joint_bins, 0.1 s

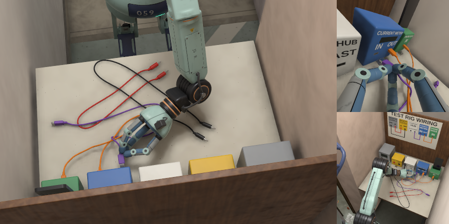R joints -7 48 101 -107 68 -112, 594 -140 59, 50 -82 -27, -86 -52 -2, 0, tips 0 -10 146, 7 2 147, -7 3 147. Torso joints 266. Base. Camera 1126 -98 1328, -44 6 -90, 16 99 -1

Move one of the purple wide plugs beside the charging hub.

125 124 127 141 124 138 0 128 128 128 128 128 128 128 128 128 128 128 128 128
